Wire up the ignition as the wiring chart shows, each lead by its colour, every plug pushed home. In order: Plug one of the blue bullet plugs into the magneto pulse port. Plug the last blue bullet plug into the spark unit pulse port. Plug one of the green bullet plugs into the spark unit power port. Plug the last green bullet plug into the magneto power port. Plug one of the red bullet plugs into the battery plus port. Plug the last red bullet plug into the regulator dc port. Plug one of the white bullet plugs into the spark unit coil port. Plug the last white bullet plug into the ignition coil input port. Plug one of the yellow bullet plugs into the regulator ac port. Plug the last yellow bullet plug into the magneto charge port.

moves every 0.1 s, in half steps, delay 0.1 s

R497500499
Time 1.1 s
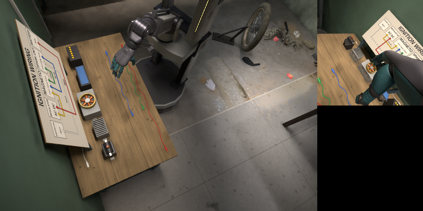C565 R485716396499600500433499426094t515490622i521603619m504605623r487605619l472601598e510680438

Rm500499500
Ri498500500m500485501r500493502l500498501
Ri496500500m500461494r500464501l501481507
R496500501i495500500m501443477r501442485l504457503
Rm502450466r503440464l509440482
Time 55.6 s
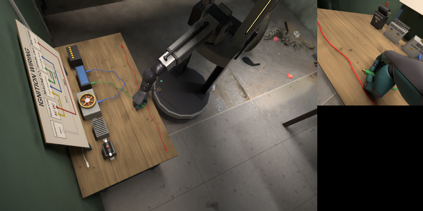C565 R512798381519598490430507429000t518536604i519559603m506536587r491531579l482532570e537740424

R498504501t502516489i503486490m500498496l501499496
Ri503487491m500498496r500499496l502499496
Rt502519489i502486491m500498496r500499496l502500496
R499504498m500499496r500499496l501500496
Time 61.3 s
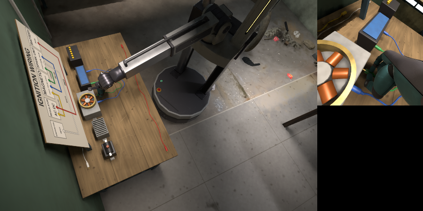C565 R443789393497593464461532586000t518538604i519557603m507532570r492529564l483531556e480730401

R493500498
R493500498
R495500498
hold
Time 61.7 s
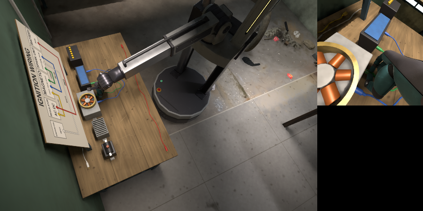C565 R443789393497593464461532586000t517538604i519557603m507532570r492529564l483531556e479730401

hold
R492500497500506500500
R487500494500512500500
R485500493500514500500
R485502493500514500500
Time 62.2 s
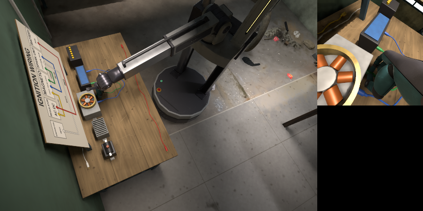C565 R442789392496593464464532587000t517538604i519557603m507532570r492529564l483531556e478730400

R484502491
R485502493
hold
hold
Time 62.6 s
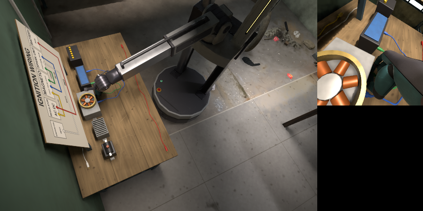C565 R440789391493593464470532590000t515539604i519557603m507532570r492529564l483531556e476730398

R495500498500494500500
R500500500500486500500
R501500502500484500500
R503500503500488500500
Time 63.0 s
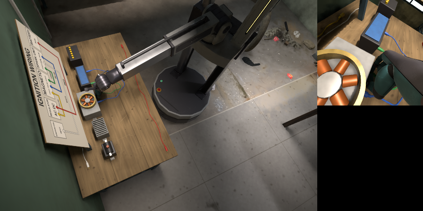C565 R440789391494593464468532589000t515539604i519557603m507532570r492529564l483531556e477730399

R503500501500492500500t505518484i503486493
R501500502
hold
hold
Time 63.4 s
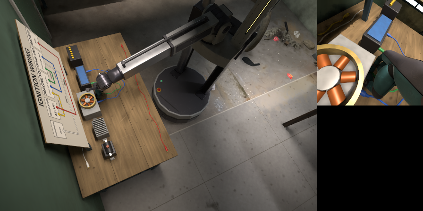C565 R441789392497593464461532586000t518538604i519557604m507532570r492529564l483531556e478730400

R501500502
R503500501
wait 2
R500500500t501511492i501493496r500500499
Rt499500500i500501500r500500501l500500501
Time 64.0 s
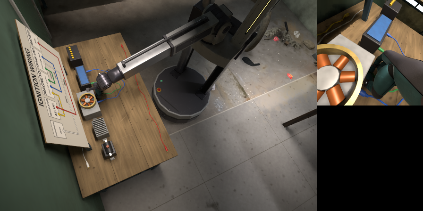C565 R441789392497593464460532586000t519538604i519557604m507532570r492529564l483531556e478730400

R498500501t500499500r499500500l499500500
Rr500500499l500500499
Rt501499500i500501500r500500499l501500500
Rt501498500l501500500
Rt500495500i499505501m500500501r500500501l500500501
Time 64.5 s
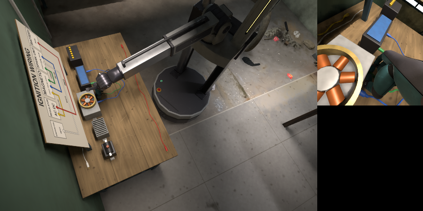C565 R441789392497593464461532586000t519536605i519559604m507532570r492529564l483531556e478730400

Rt499494500i499506501m500502505r500501507l500500506
Rt499497499i499503500m500502507r500501506l500500510
Rt499500499m499502512l500500506
R502494499r499501503l500500505
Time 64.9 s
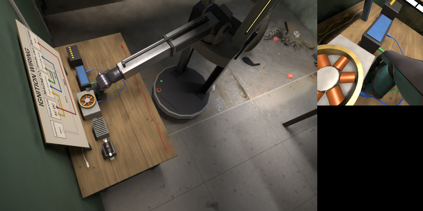C565 R441789392497593464461532586003t518531604i518564605m507534576r492530570l483531563e478730400

R503484501m500502505r499501503l500500505
R515478511502506499500t500501500m500501503r499501503
R533476530502512499500m500501503r500501503l500501502
R547474551503520501500r500501503l501501502
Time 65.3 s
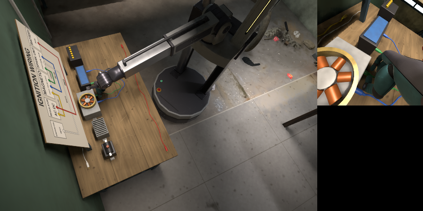C565 R442786393496593464462532587003t518532604i518563605m507535583r491531574l482530567e479728401

R551474566505530502500m500501502
R543480580507536502500r500500502l500501502
R530490591506538500500
R518496598506538500500
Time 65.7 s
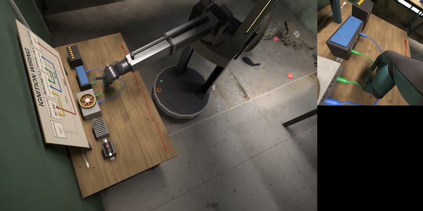C565 R452781406488594468479529593003t518533604i518563605m507536586r492532578l482531569e488724409

R515500601508538499500l500501501
R515500601508538499500
R519500600508538499500
R523500594508534499500
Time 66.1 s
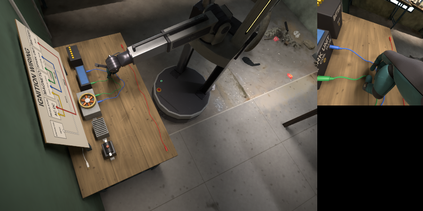C565 R456781429480595477508525597003t518533604i518563605m507536586r492531578l482532570e489724423

R527500588506530500500
R520502563504520500500
R509502529504510499500
hold
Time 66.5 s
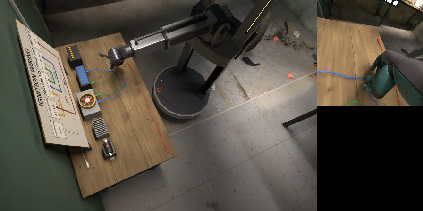C565 R460781445476596484525522594003t518533604i518563605m507536586r492531578l482532570e492724435

hold
R499500498
hold
B505500500
B517499500
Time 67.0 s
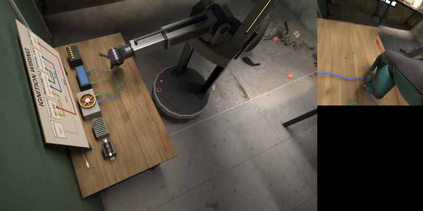C565 R460781445476596485526521594003t518533604i518563605m507536586r492531578l482532570e491724435

B532499500
B540498500
B539498501
B528499501
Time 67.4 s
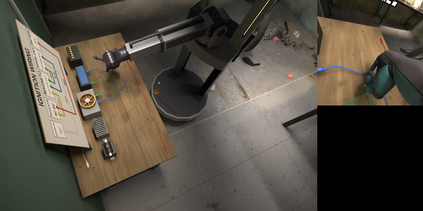C565 R452781437477596485526521594003t518533604i518563605m507536586r492531578l482532570e483724426

B513500500
hold
hold
hold
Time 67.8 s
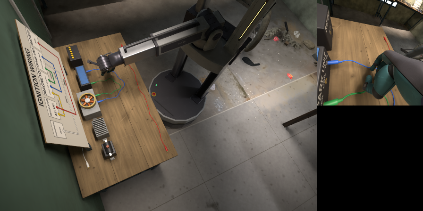C565 R448781432477596485526521594003t518533604i518563605m507536586r492531578l482532570e479724422

hold
hold
hold
R501500504
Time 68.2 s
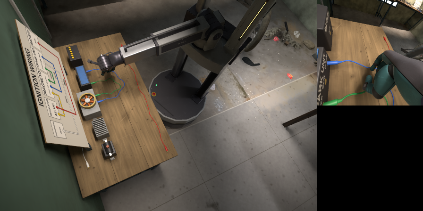C565 R448781432477596485526521594003t518533604i518563605m507536586r492531578l482532570e478724421

R509500524502506499500
R517500551502514499500
R527500575504524499500
R532500589506532498500
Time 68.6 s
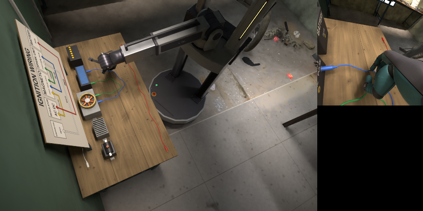C565 R449781435476596486529520594003t518533604i518563605m507536586r492531578l482532570e480724426

R533500592506536498500
R534500594507536497500
R534498594507536497500
R531498593507538497500
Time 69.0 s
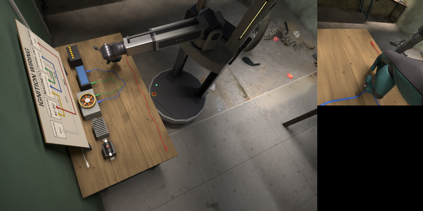C565 R457781457475597496552517584003t518533604i518563605m507536586r492531578l482532570e481725440

R531500593507538495500
R531504593507538495500
R530514589507536495500
R528524584507536495500
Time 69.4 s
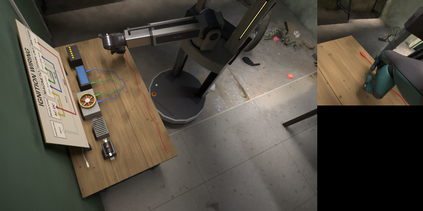C565 R463781474477597505570513570003t518533604i518563605m507536586r492531578l482532570e481726456

R523538572507534495500
R521544561505530496500
R515540546503522497500
R510530532501512497500
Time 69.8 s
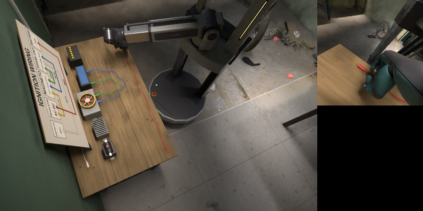C565 R469788493483598514587508549003t518533604i518563605m507536586r492531578l482532570e480732470

R506516517
hold
hold
hold
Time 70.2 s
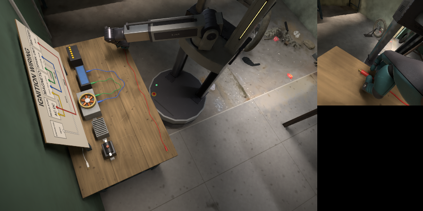C565 R471792498485598515590507544003t518533604i518563605m507536586r492531578l482533570e480736474

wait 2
R497500497
hold
R499498496
hold
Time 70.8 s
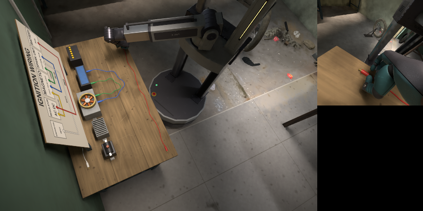C565 R471792497485598515590507544003t518533604i518563605m507536586r492531578l482533570e479736474

R499500498
R498502501500502500500
R497512508500508500500
R497522514502512499500
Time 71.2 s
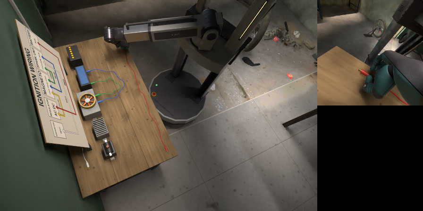C565 R471792498485598515590507543003t518533604i518563605m507536586r492531578l482532570e479736474

R496526512
R497522503
R499516498
R501510497
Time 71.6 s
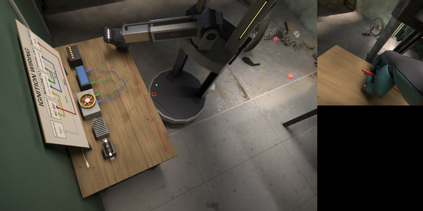C565 R470797500486598517592507539003t518533604i518563605m507536586r492531578l482533570e477740476

hold
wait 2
Rt500503500i501497500
Rt500505500i501496500
Ri501496499
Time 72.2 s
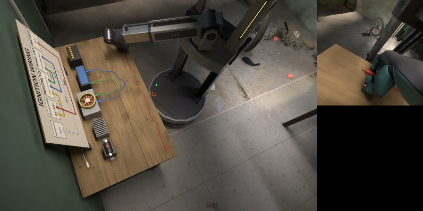C565 R470798500486598517592507539002t518533604i518562604m507536586r492531578l482532570e477741476

Ri500495499
Rt500501498i500497498r500500499
R499502498t501508494i502491494m500499497r500499496l501499497
Rt502515490i503486490m500498496l502499496
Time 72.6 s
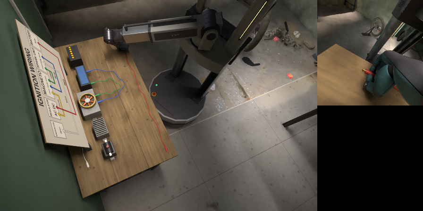C565 R470798500486598517592507539000t518536604i519559604m507536586r492531578l482532570e477741476

R499502498t502516490i503485490m500498496r500499496
R499502498t502518489i503485490m500498496r500499496l502500496
Rm500498496r500499496l501499496
Ri503486491m500499496r500499496l501499496
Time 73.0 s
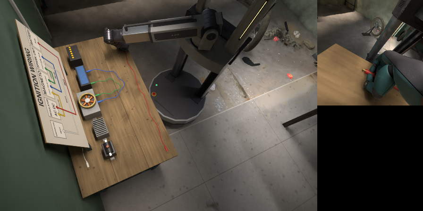C565 R470798500486598517592507539000t518537604i520556602m507534582r492530574l483531566e477742476

Rt502518488m500499496r500499496l501499496
Rm500499496r500499496l501500496
Ri503486491m500499496r500499496
Rm500499496r500499496l500500498
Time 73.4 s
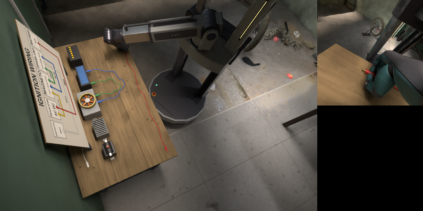C565 R470798500486598517592507539000t518537604i519556602m507533577r492529570l484530561e477741476

Rt502518487m500499496r500500496l500500498
hold
R499494498m500500497r500500497l500501499
R499486498
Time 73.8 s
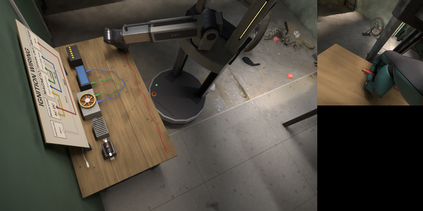C565 R470798500486598517592507539000t518538604i519556602m507531572r492528566l483530557e477741476

R495472498500496500500
R489460494500490500500
R485450489498480501500
R485448489499470503500
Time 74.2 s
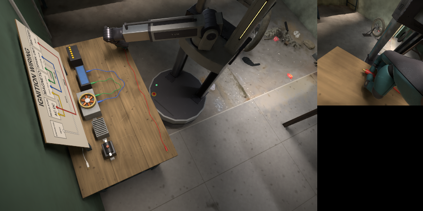C565 R469793499485598516591507542000t517538604i519557603m507532570r492528564l483531556e477737476

R483452489501464502500
R480456486501464502500
R475464484498464501500
R469474480498462501500
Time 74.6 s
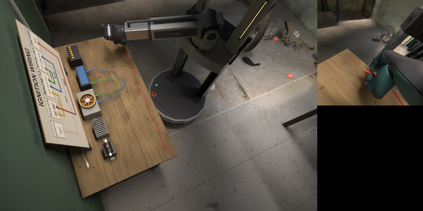C565 R466783497481598511578508562000t517538604i519557603m507532570r492528564l483531556e480728471

R463484476499462503500
R460490473499464503500
R457496471499464503500
R454500470498462501500
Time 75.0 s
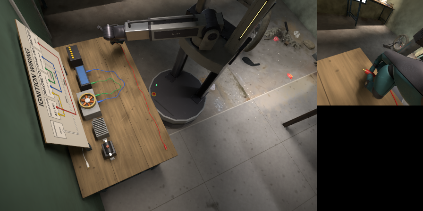C565 R459779492478598505559509580000t517538604i519557603m507532570r492528564l483531556e480724467

R454500470498462501500t503518486i503486492m500501500r499501498
R454500470499464503500
R454500470499464503500
R454500470498462501500
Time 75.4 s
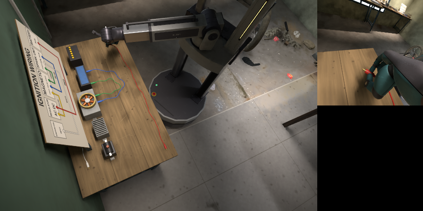C565 R449779486478597498536510593000t518538604i519557603m507532570r492529564l483531556e478724462

R454500470498462501500
R454502470498462501500
R455506472498464501500
R456510474498464501500
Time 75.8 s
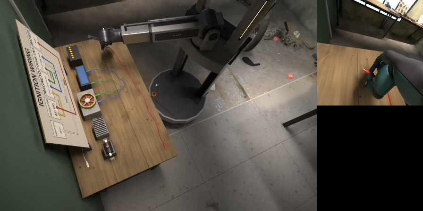C565 R440779480479597491509511599000t518538604i519557603m507533570r492529564l483531556e475724459

R458516473498464501500
R460522474498462501500
R461528476496462501500
R462532478496464501500
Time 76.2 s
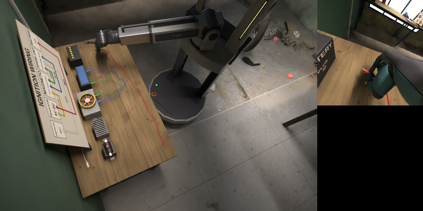C565 R431782474483597485483512598000t518538604i519557603m507533570r492529564l483531556e472726458

R466532479498470501500
R469530480498478501500
R477520485498486501500
R489510494
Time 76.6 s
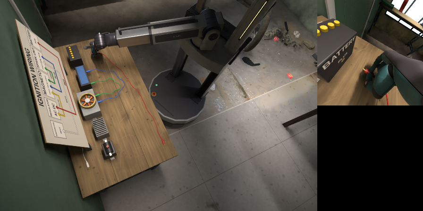C565 R424788470487597480462514591000t518538604i519557604m507533570r492529564l483531556e468732458

hold
hold
Rt502518485r500500499
R499500498
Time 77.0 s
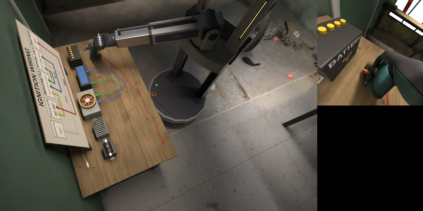C565 R422789469487597479459514590000t518538604i519557603m507533570r492529564l483531556e468733458

R497500497
R476498488501496497500
R456496480502492495500
R452496480504492494500
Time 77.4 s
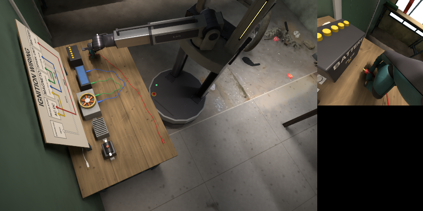C565 R421789468488597479459514590000t518538604i519557604m507533570r492529564l483531556e466733458

R461498483502494495500
R479498489501496497500
hold
hold
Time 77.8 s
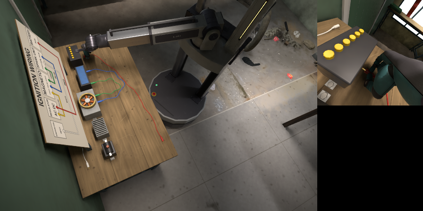C565 R413789465493598481455514588000t518538604i519557604m507533570r492529564l483531556e457732455

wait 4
R500500500
hold
hold
hold
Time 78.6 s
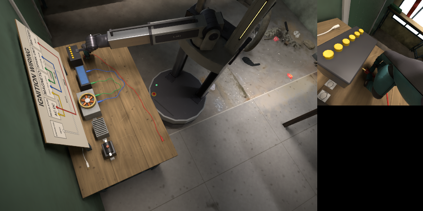C565 R413789465492598481455514588000t519538604i519557604m507533570r492529564l483531556e457732455

R497500497500498500500t501518484
R492500495
R489500494
R492500495
R494500496
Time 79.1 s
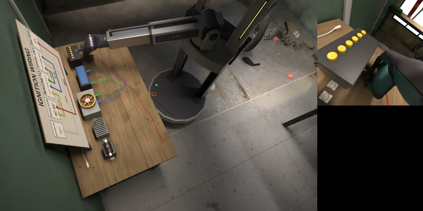C565 R411789464493598480454514588000t518538604i519557604m507533570r492529564l483531556e456732454

R494500496
hold
R497500497
hold
hold
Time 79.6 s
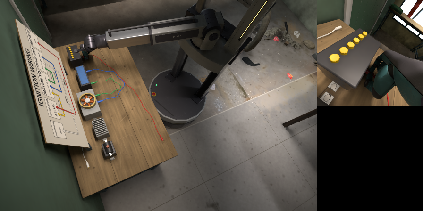C565 R411789464493598480454514588000t518538604i519557604m507533570r492529564l483531556e455732454

R493500494501504502500
R488500492501510502500
R486500490500514500500
R486500490500514500500
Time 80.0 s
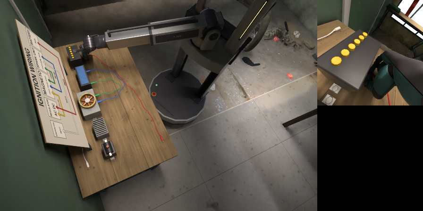C565 R410789464491598481458514590000t517538604i519557604m507533570r492529564l483531556e454732453

R486502490
R484502491500504500500
hold
hold
